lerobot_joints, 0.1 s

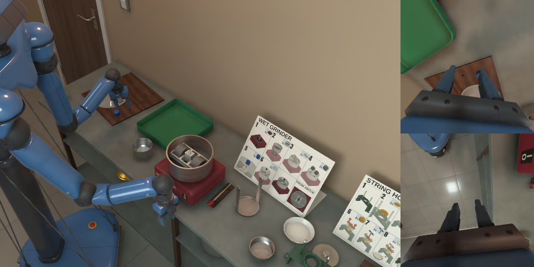R joints 6 24 88 0 -111 41, 568 -268 918, 0 0 -100, 73 68 0, 36. L joints 44 -3 123 -3 -111 48, 324 461 921, 8 14 -99, -100 -3 -9, 54. Torso joints 712. Base. Camera 656 -1190 2278, 4 72 -69, 100 -5 0
{"right_j1.pos": 6.1, "right_j2.pos": 23.9, "right_j3.pos": 87.6, "right_j4.pos": -0.1, "right_j5.pos": -111.3, "right_j6.pos": 41.1, "right_grip.pos": 39, "left_j1.pos": 43.5, "left_j2.pos": -3.1, "left_j3.pos": 123.5, "left_j4.pos": -2.8, "left_j5.pos": -111.3, "left_j6.pos": 47.6, "left_grip.pos": 57, "t1.pos": 712.4, "forward.pos": 0.0, "left.pos": 0.0, "turn_left.pos": 0.0}

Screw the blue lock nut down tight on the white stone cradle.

{"right_j1.pos": 6.1, "right_j2.pos": 23.9, "right_j3.pos": 87.5, "right_j4.pos": -0.1, "right_j5.pos": -111.3, "right_j6.pos": 41.1, "right_grip.pos": 39, "left_j1.pos": 52.4, "left_j2.pos": -0.7, "left_j3.pos": 118.9, "left_j4.pos": -1.4, "left_j5.pos": -111.6, "left_j6.pos": 44.3, "left_grip.pos": 57, "t1.pos": 712.4, "forward.pos": 0.0, "left.pos": 0.0, "turn_left.pos": 0.0}
